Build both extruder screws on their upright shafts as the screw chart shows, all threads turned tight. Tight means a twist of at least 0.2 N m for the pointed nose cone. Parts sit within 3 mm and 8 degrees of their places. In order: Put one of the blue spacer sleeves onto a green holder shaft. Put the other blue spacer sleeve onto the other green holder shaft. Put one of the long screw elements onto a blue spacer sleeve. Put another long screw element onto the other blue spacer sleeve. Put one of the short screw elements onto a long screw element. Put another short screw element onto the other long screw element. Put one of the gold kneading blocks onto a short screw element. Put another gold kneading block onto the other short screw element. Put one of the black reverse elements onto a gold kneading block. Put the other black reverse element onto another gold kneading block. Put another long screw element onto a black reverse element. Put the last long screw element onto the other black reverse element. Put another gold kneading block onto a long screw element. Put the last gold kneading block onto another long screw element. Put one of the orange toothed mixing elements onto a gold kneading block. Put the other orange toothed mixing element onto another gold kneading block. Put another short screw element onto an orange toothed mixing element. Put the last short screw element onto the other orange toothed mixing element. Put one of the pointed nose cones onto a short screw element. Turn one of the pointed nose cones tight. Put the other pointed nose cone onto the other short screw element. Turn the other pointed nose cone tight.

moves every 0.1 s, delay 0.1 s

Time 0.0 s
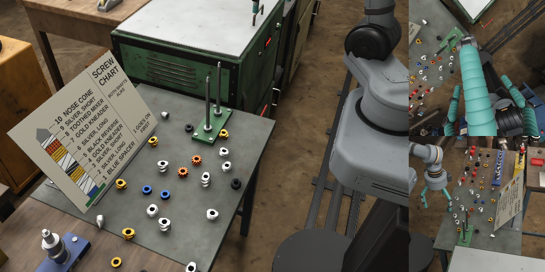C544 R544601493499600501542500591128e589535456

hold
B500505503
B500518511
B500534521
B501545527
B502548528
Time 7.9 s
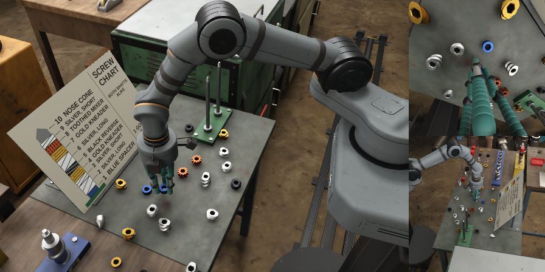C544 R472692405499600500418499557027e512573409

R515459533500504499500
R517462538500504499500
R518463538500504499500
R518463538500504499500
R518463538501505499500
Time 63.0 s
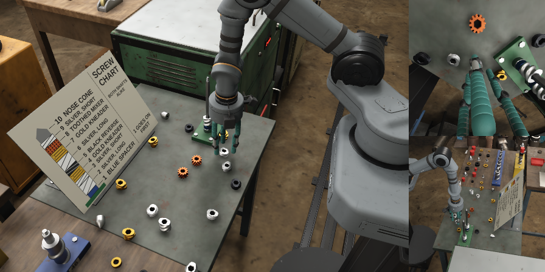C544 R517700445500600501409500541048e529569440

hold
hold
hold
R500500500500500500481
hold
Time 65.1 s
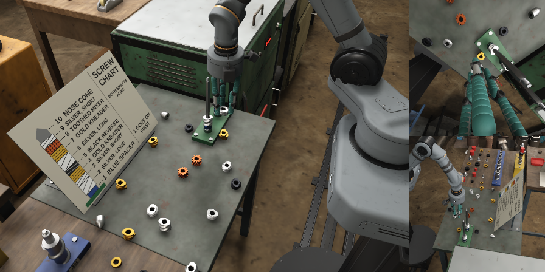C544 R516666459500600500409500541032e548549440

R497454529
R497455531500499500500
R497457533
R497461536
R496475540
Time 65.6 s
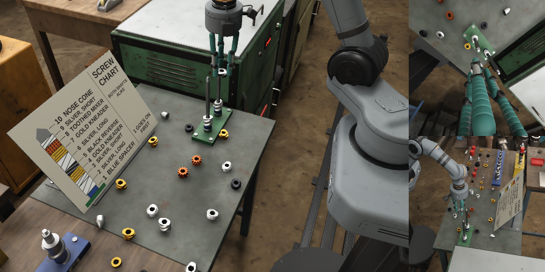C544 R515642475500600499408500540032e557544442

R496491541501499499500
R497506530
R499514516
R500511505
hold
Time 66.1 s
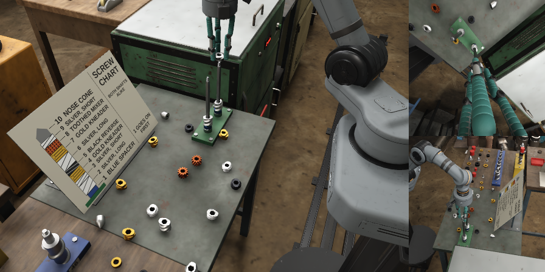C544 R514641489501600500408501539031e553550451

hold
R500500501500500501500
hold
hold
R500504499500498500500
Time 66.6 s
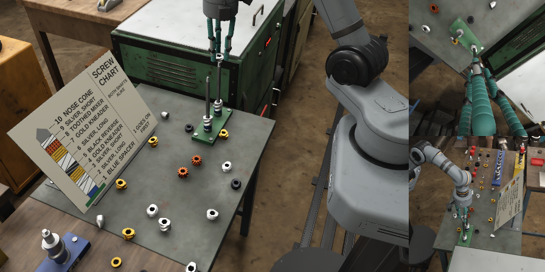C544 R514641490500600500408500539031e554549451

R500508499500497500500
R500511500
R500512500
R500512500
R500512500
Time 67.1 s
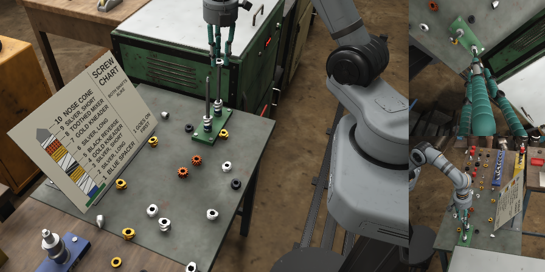C544 R514647490500600500407500537031e553551452

R500513500
R500515500
R500517500
R500517500501500501500
R500512500502500505500
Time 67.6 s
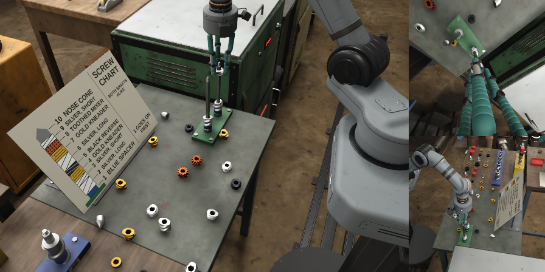C544 R514654489500600500407500537031e551553453

R501506499504500511500
R502503499506499515500
R502503498506500517500
R501504498506500517500
R501505498505500516500e534501498
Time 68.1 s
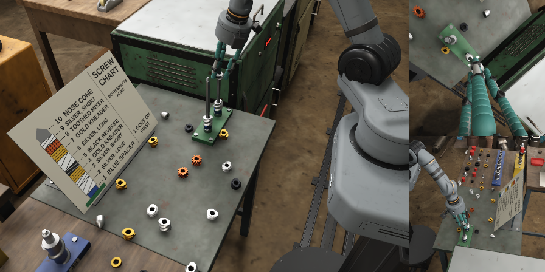C544 R514658489472595512411469534033e565547451

R502506499505500514500
R502508499503500511500
R502510499500500504500
R501511499498500498504
R501516499498500496500
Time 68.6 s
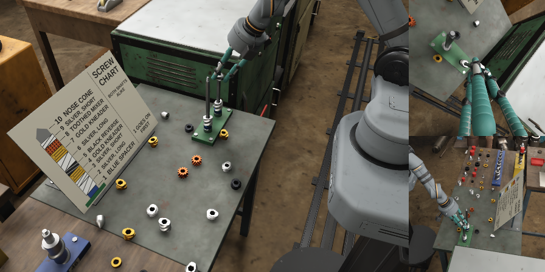C544 R515660489458589517417455532033e575551450

R501521499498500497500
R502526499
R502532499
R502535499
R502532499
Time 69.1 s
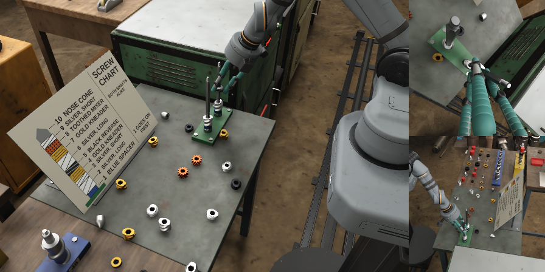C544 R514675489460591516416458533033e572563454

R502523499
R502515499
R502508499
hold
hold
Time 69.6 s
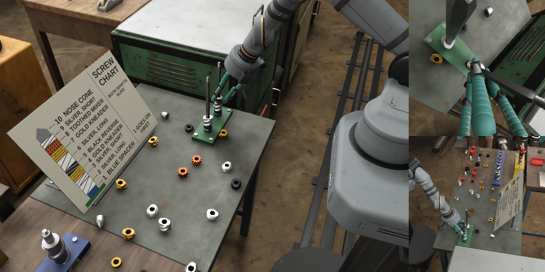C544 R514682489460590516416457533033e572569454

hold
R500500500500500500500
hold
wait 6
R500500500500500500514
hold
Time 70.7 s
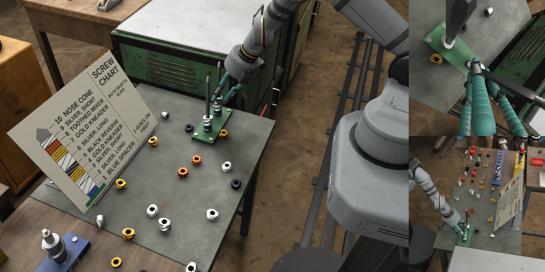C544 R514682489460590516416457533033e572569454

hold
hold
hold
hold
R501498499
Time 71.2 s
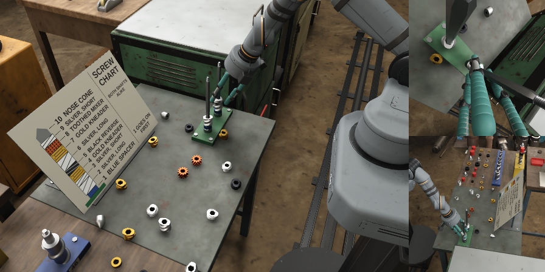C544 R514682489460590516416457533047e572569454

R505490498500500499500
R508480497499499499500
R505466498499499498500
R501456500498500496500
R497460499497500493500
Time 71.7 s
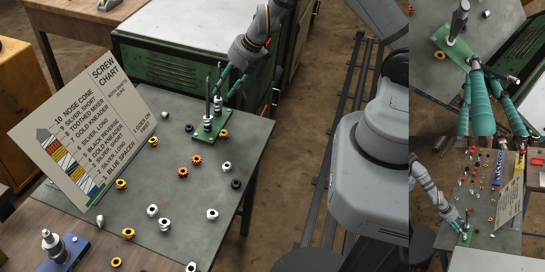C544 R517668489462591514415460533047e573555453

R496469499496500490500
R498471499495500488500
R499465500495500485500e483490491
R499458502495501482500
R500458500494505483500
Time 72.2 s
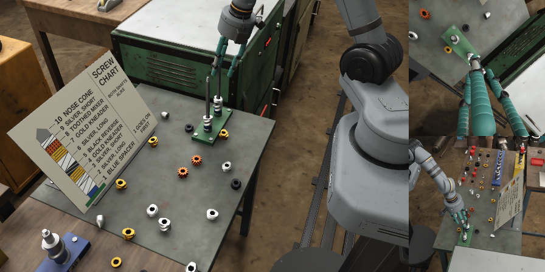C544 R516648488484598506408483535047e564546449

R499464494494509485500
R499476488496513489500
R500487484498517494500
R501495482499519497500
R501498482499519499500
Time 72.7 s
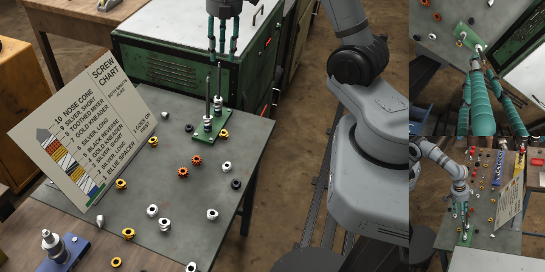C544 R516637482500600500419500559047e557544445

R500499482500519499500
R501500482500519499500
R501501482500518500500
R501501482500519500500
R501502482500519500500
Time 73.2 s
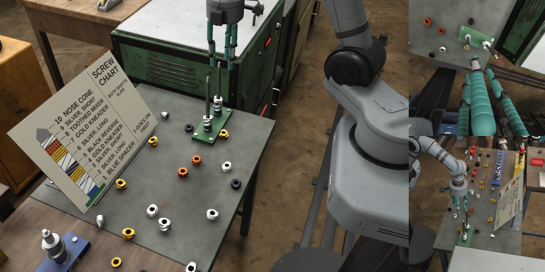C544 R516637472500600500445500583047e559541439

R500504482500519500500
R500506482499519500500
R501508482499519500500
R501510482500518500500
R501512482500518499500
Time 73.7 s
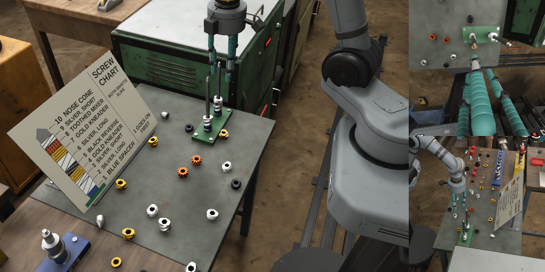C544 R516641462500600500477500597047e559539433

R501514482500519499500
R501516482500519500500
R501517482500519500500
R501519482500519500500
R501522482500519500500
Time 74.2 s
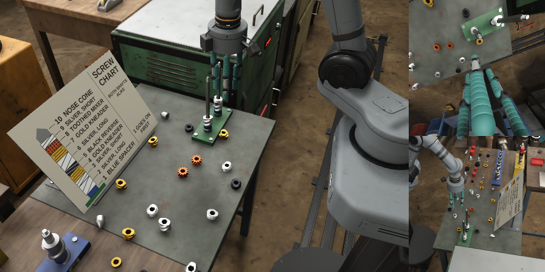C544 R517650453500600500513500599047e555538430

R501524482500519500500
R501525483500519500500
R501526482500519501500
R501527482500519501500
R501528482500519500500
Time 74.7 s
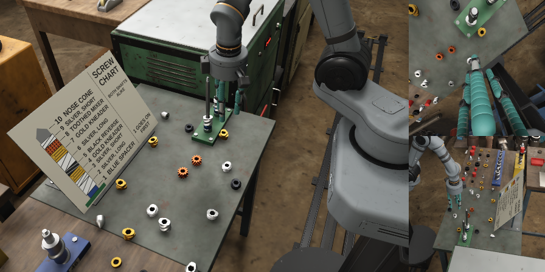C544 R517664443500600500547500588047e546541429

R501529482500519500500
R501529482500519500500
R501529483500519500500
R501531483500518501500e476520499
R501533486500514501500e479526501
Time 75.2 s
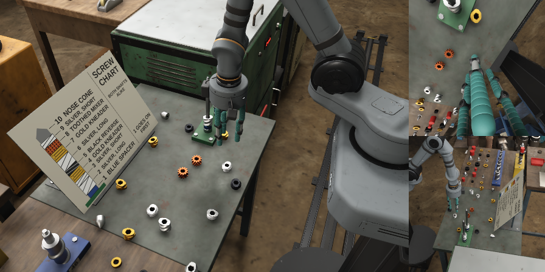C544 R517679434501600500573500569047e534547428

R502534492500509500500
R500533495500506500500e490531502
R498528497e503528500
R501520499500501501500
R500509500
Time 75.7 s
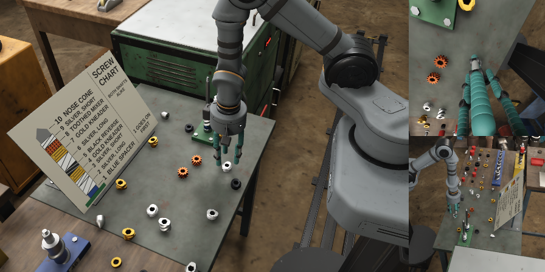C544 R518697430501600500581499558047e525563428

hold
hold
hold
hold
hold
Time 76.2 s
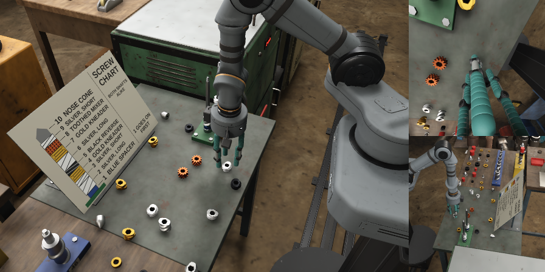C544 R518698430500600500581500558047e526566428

R499500501
hold
hold
R500505499
R500511498
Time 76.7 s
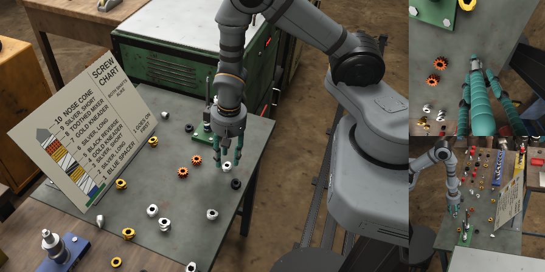C544 R517699430500600500581500558047e526567429

R500513498
R501511499
R501507499
hold
hold
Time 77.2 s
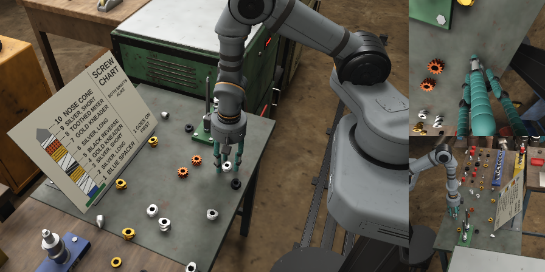C544 R518703430500600500581500558047e526571428

hold
R499500500500500500481
hold
R500500500
hold
hold
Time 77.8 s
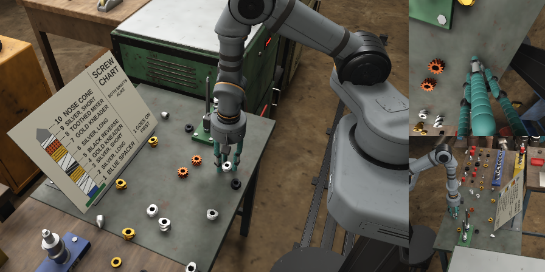C544 R518703430500600500581500558033e526571428

hold
hold
hold
R500490500
R500480501
R499474502
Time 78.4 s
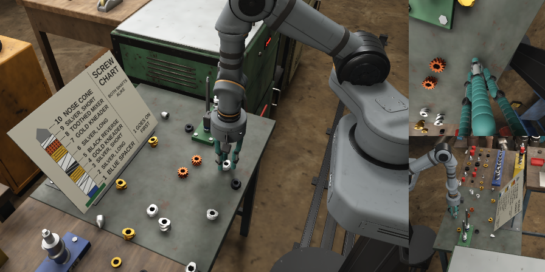C544 R518699430499600500581500558031e527567428

R499473503
R499473504e492472501
R498473505500499499500e493473500
R497474507e502476498
R498475510e513480499
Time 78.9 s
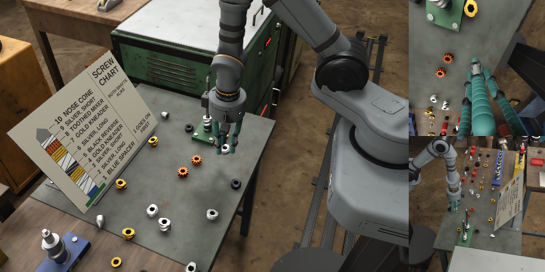C544 R516684433500600500581501559031e528552429

R497471514
R494462520500499500500
R492456523
R491454524500499500500
R490454524500499499500
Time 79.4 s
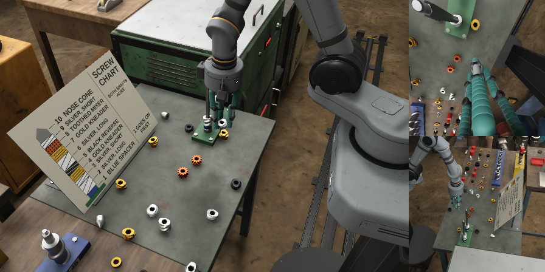C544 R513665442499600500580500560031e541543428

R490455525500498499500
R490456527
R489457530500499500500
R487462532500498500500
R486477536500498500500
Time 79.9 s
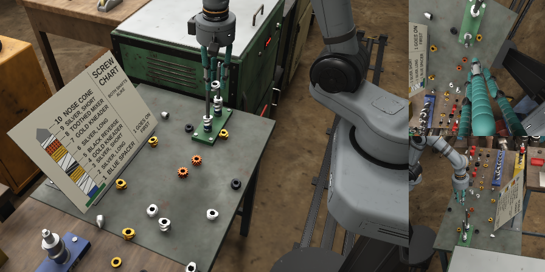C544 R508639458500600500578500562031e551539429

R487494536500498500500
R491509524
R495514511
R498509503
hold
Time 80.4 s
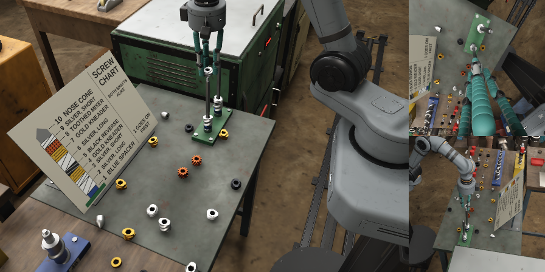C544 R504641469500600500577500564031e546543437

hold
R499500500
hold
hold
R500500499
hold
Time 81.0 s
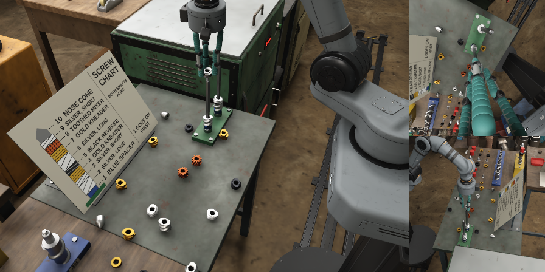C544 R504641469500600500577500564031e546543436

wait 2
R500502500
R500504500
R500505500
R500504500
R500505499
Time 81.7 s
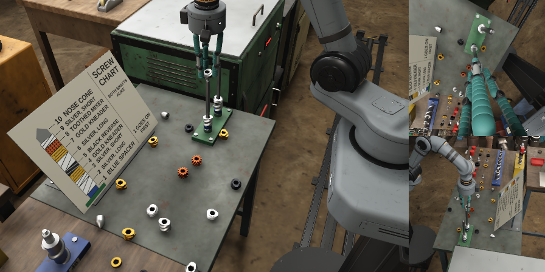C544 R504643469500600500577500564031e546544437

R500505499
R500505500
R500505500
R500505500
R500504500
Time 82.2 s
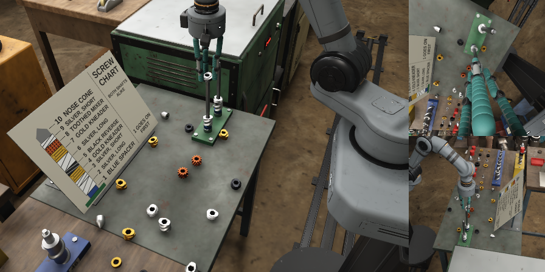C544 R504646469500600500577500564031e545544437

R500504500
R500505500
R500505500
R500505500
R500505500
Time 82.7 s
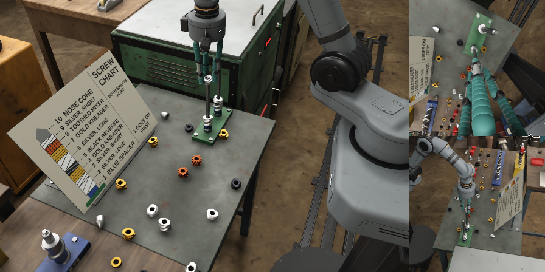C544 R504648469500600500577500564031e544545438

R499506500
hold
hold
hold
R500506500
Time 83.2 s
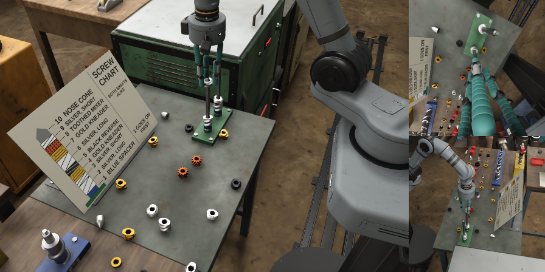C544 R504650469500600500577500564031e543546439

R500513500
R500515500
R500513499501500499500
R499509499504500496500
R499506499507500491500
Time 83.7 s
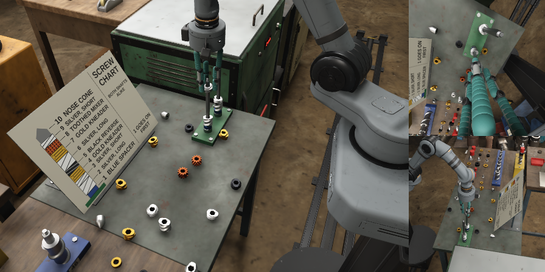C544 R504656469501600501577498564031e540548439

R498505498510500487500
R498505498512499486500
R498506498512499486500
R498506498512500486500
R497507498511500488500
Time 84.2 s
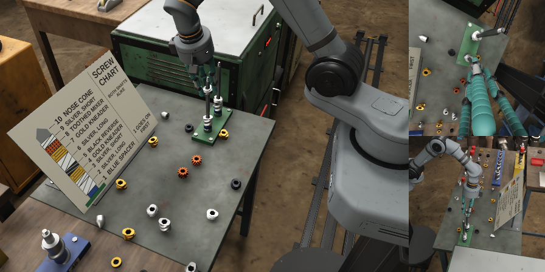C544 R503657468525595521572468561033e524554431

R497508499508500491500
R498508499
R498510499499500501500
R498514499498500503500
R498519499498500503500
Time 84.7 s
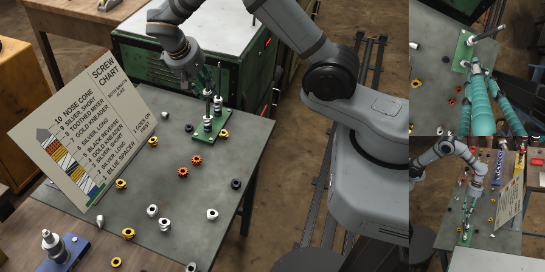C544 R503661468534590528569456557033e519558429

R499527499
R499533499
R499534499
R498531499
R499522498
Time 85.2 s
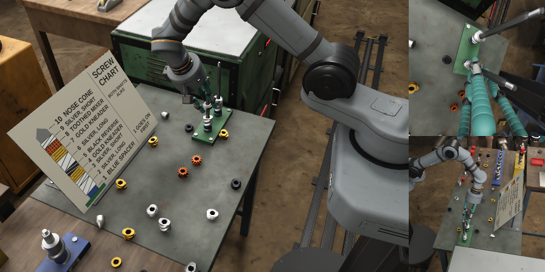C544 R503675468533590527570457558033e514565432

R499514498
R499507498
hold
hold
R500500500500500500500
hold
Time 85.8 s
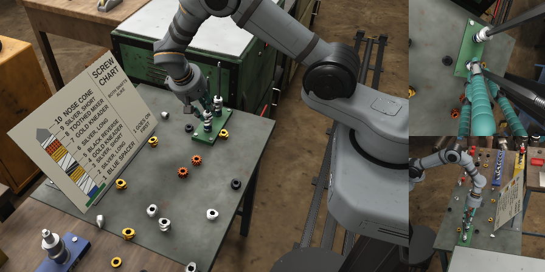C544 R503682468532591527570458558033e512570433

hold
hold
R500499499500500500514
hold
R500500500
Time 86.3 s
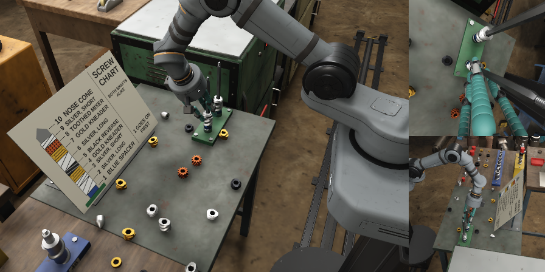C544 R503682468533591527570458558038e512569433

hold
R500500500
R497493498
R494483495
R494469496499500501500
